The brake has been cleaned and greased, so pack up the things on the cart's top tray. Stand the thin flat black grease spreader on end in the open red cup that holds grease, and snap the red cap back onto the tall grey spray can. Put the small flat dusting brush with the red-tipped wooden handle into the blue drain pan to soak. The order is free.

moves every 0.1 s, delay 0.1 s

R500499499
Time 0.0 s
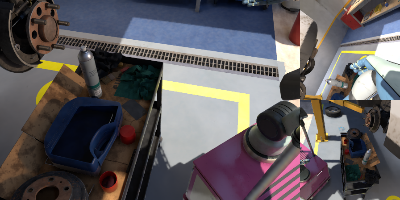C551 R581612447408508461468542585080t513490603i518589604m503590605r489590602l476588586e663622344

R499500499
R494504499499500497500
R486511499497499493500e496495506
R477519498496498489500e494492511
R469527498494497485500e491489515
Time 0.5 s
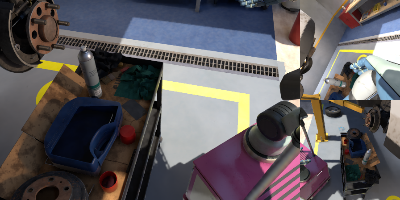C551 R579614447409512461469545584080t513490603i518589604m503590605r489590602l476588586e662621345

R463534497493498481500e487487519
R458542495493498477500e484485523
R456547492494498474500e481484525
R457551490496498471500e479484528
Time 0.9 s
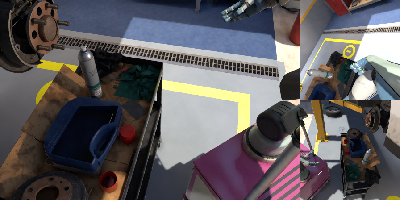C551 R563630446416532455481560578080t513490603i518589604m503590605r489590602l476588586e657615353

R457556488498499469500e475484532
R459557487502499469500e473484533
R461556485505498469500e470486535
R463553483509497471500e468487536
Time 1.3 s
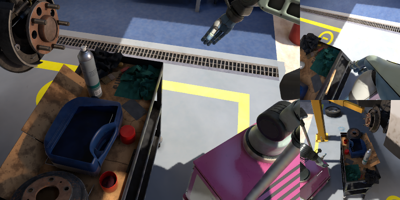C551 R546654441439563452508565575080t513490603i518589604m503590605r489590602l476588586e647609366

R464548482513496475500e467490535
R462543480516495479500e466492535
R462536477518493484500
R460531474518491489500
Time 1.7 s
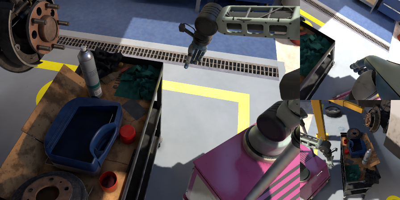C551 R531677434471588463525544586080t513490603i518589604m503590605r489590602l476588586e633604382

R458526469518490495500
R458520466517489500500
R458515460515487504500
R461509458512487508500e472504523
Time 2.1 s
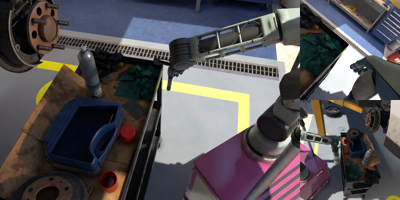C551 R513689422484598485514517597080t513490603i518589604m503590605r489590602l476588586e618603396

R464505455509487510500e475504522
R469502457506488511500e477505520
R473499457504488512500e480505516
R478496461502490511500e484505513
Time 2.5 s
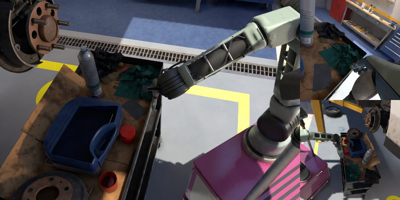C551 R497692404473596495494503600080t513490603i518589604m503590605r489590602l476588586e606605406

R484495467500492509500e487504510
R489496475499494507500e490503508
R493497484499496505500e494502505
R497498491500498503500e497501502
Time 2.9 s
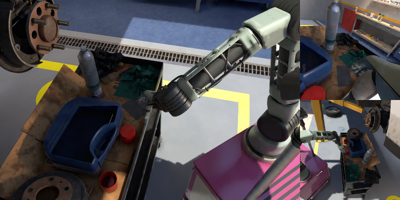C551 R488690389461592492481500598080t513490603i518589604m503590605r489590602l476588586e600607411

hold
hold
R501499500
hold
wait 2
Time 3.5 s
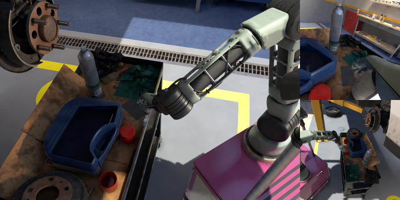C551 R487690387459591491480500598080t513490603i518589604m503590605r489590602l476588586e599607411

R501498499
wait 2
R501499500
hold
R500500499
R496507497
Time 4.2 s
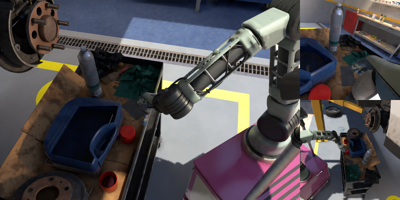C551 R488690387459591491480500598080t513490603i518589604m503590605r489590602l476588586e599607411

R491516495
R486525493
R483531492
R482535493e457519514
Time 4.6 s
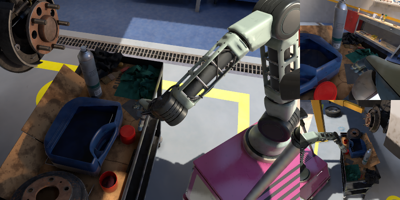C551 R483698385459591491480500598080t513490603i518589604m503590605r489590602l476588586e590610415

R483534495e461520512
R486530496e467517508
R489525497e474515505
R491520497
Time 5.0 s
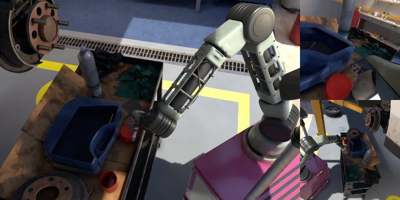C551 R476712383459591491479500598080t513490603i518589604m503590605r489590602l476588586e574618420

R493515498
R497508499
hold
hold
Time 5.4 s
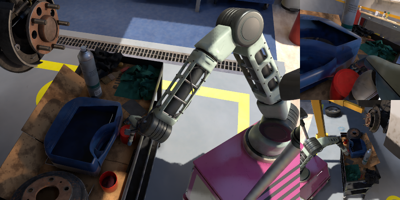C551 R473718382459591491480500598080t513490603i518589604m503590605r489590602l476588586e567622421

Rt500503501i500497501m500497500r500497500l500498501
R501499499t500505501i500495501m500495500r500495500l500497502
Rm500495500r500495500
Rt500506500i500495500m500495500r500495500
Rt500505500i500495500m500495500r500495500l500497502
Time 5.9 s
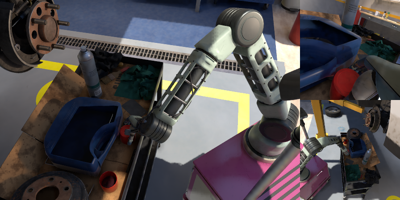C551 R473718382459591491479500598078t513494604i518584605m503585605r490585602l476585587e567622420

Rt500505500i500495500m500495500r500495500l500496502
Rt500506500i500495500m500495500r500495500
Rt500506500i500495500m500495500r500495500l501497501
Rt500506500i500495500m500495500r500495500l501497501
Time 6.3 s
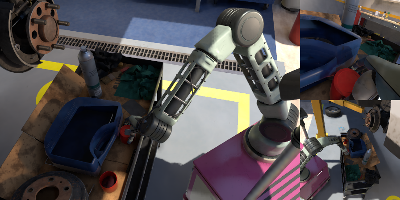C551 R473718382459591491479500598065t513501604i518578605m503579605r490579602l476582589e567622420

Rt500506500i500495500m500495500r500495500l500498501
Rt500501500i500501500m500495500r500495500l500492502
Rt500501500i500499500m499500500r500495500
Rt500515500i500492500m500497500l500494501
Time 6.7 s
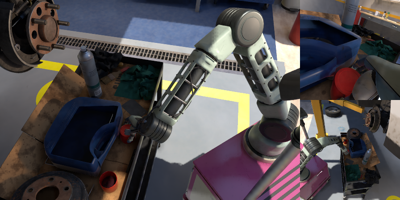C551 R473718382459591491480500598058t513504604i518575605m503574605r490573602l477577591e567622420

Rt502531496i500484499m500493499
Rt503541490i499478498m501489498
Rm501488498
Rt503539489i499476497m501486498r500494499l500498500
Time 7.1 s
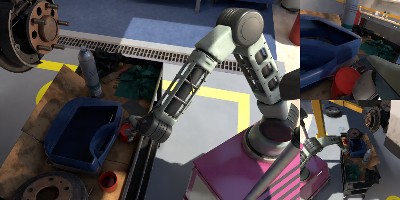C551 R473718382459591491479500598055t513507605i518575605m503575605r490570602l477571592e567622420

Rm501485498
Rt502538489l500499500
R501498500
R502489500
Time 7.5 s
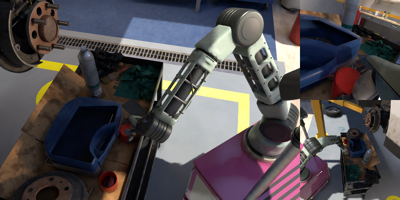C551 R473718382459591491480500598054t514508605i518575605m503575605r489569602l477569592e567622420

R502478499
R503466499
R504458499e525486497
R504450500e528485497
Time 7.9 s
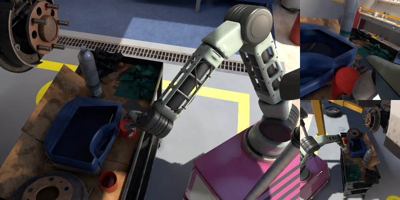C551 R474707382459591491479500598054t514508605i518575605m503575605r489569602l477569592e572619419

R502449503500499500500e528486496
R497448508500496500500e527488498
R491451514500494500500e523491502
R485455521500492501500e517495506
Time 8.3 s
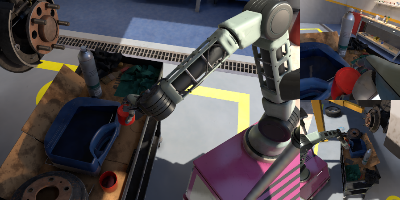C551 R473686385459591490476500597054t514508605i518575605m503575605r489569602l477569592e584613418

R482460526500491501500e512498511
R479462530500490500500e506501515
R478463530500490500500e501504518
R477464531500489501500e497506521
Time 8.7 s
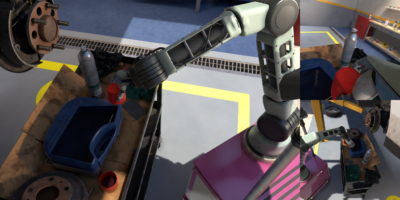C551 R464667398461591484461500592054t514508605i518575605m503575605r489569602l477569592e589613424

R477464530500489501500t500538489r501495500e494508522
R477464531500489501500e490511523
R477465531500490501500e487513523
R476468533500491500500e482516523
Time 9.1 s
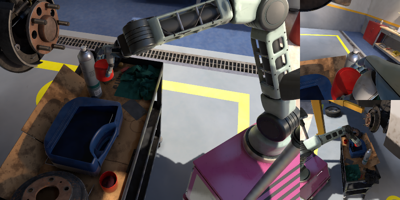C551 R455653410464591478448500585054t512507604i519574605m503575605r489569602l477569592e587616432

R474472535500491500500e478519522
R472480538500493501500e474521520
R472489539500495501500e473522517
R473499536e474521514
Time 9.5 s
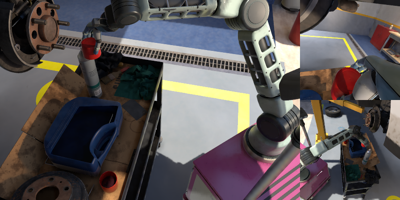C551 R441643428467591473438500578054t512507604i519574605m503575605r489569602l477569592e574626443

R477504531t503539489i498476497e478519510
R483504523
R489503517
R494502510
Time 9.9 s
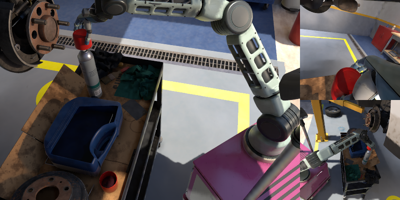C551 R434645439467590473437500578054t512507604i518574605m503575605r489569602l477569592e568632446

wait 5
R501498499
hold
hold
hold
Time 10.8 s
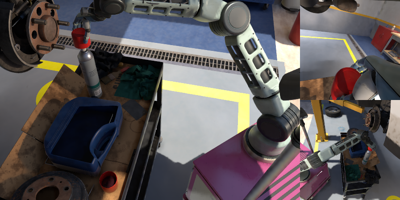C551 R433645440466590473438500578054t512507605i518574605m503575605r489569602l477569592e566633446

R501505496
R501511494
R501515496
R502516498
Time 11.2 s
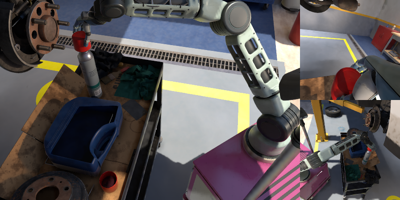C551 R432649439466590473437500578054t512507605i518574605m503575605r489569602l477569592e567633447

R501516499t504539489
R501514499e501503507
R501511500
R501509500
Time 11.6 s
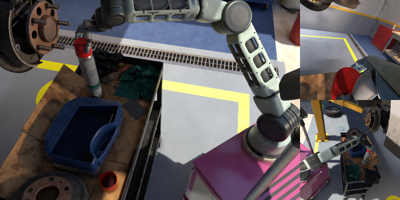C551 R433656439466590473437500578054t514507605i518574605m503574605r490568602l477569592e568633449

R501506499
R501505499
R501505499
R501506499
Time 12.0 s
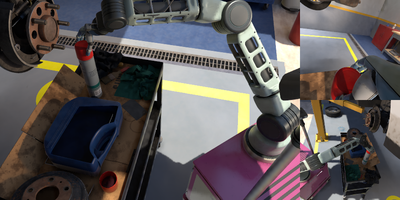C551 R433659439466590474437500578054t514507605i518574605m503574605r490568602l477569592e569634450

R501509499
R500510499t500539489r501495500
R500510499
Rt501539489i499477498m500487499r500495500
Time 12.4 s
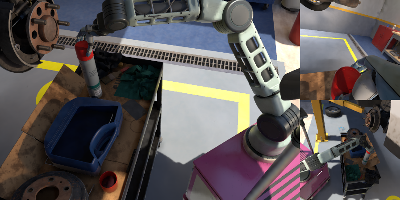C551 R433659439466590474437499578054t515508605i519575605m504574605r490568602l477569592e569633450

hold
hold
R499502498
R499497498t500530494i498482499m500490499r500496500
R500497498t500511499i499494500m500496500r500499500
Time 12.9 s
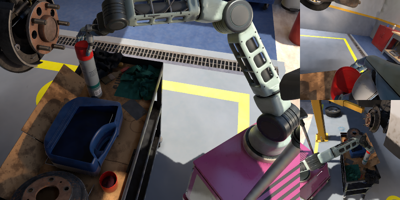C551 R433659439466590474437499578054t516508605i519575605m504575605r489568602l477569592e569633450

R501497499t501499500i501501500m500501500r500501500l500501500
Rt501498500i501502500m500502500r501502500l500503500
Rt501498500i501503500m500503500r501504500l501502500
Rt501497500i500504500m501504500r500504500l500504500
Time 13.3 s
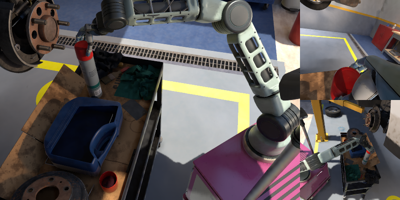C551 R433659439466590474438500578059t516505605i520577605m504577605r490570602l477571592e569633449

Rt499487499i499508500m500511500r500513500l500511497
Rt498487499i498507500m500511500r500513500l500512496
Rt497492500i498505500m499506500r500511499
Ri499501500m500499500l500504498
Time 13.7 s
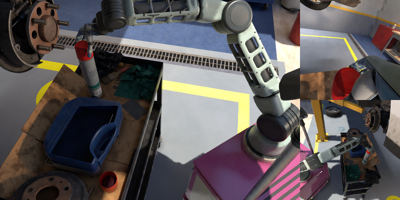C551 R433658439466590473437500578080t515493604i519586605m504588606r490583603l477582589e569633449

hold
Ri500499500
Rt499501500
hold
hold
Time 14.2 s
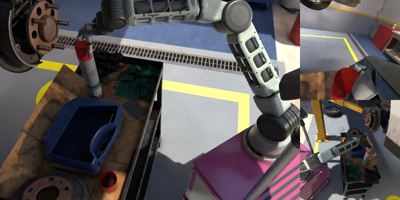C551 R433658439466590473438500578079t513493604i518584606m504586606r490586602l477585587e569633449

Ri500503499
R504494501t500496499i500508497m500504499r500504500l500503498
R509486505i500509497m500504500
R515478512
R521472518i500503499l500501500e518493507
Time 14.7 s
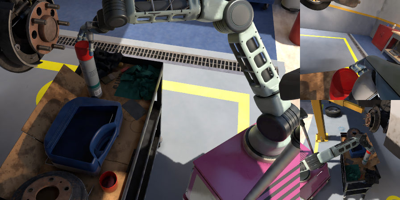C551 R434656440467590473438500578080t513490603i518587605m504588605r490590602l477587586e570632449

R526475525500499501500e524493513
R530486534499499501500i500499500e532494519
R531501538498499501500e535497522
R528514538498498502500e535500524
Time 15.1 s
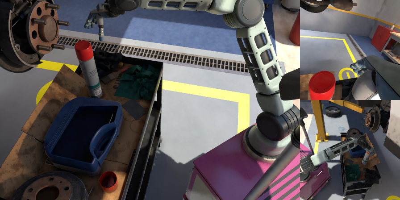C551 R445647451466590473437500578080t513489603i518589604m504590606r490590602l477588586e581629454

R524526535e532503524
R519537527499499501500e525505521
R515544521e520506518
R512547516e514507515
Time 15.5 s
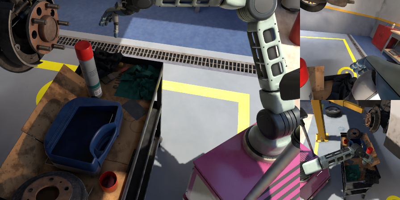C551 R455658466464589470435500576080t513489603i518589604m504590606r490590602l477588586e594630464

R509549513e510507513
R508550511e507507511
R508549511e505507510
R509550512e503507510
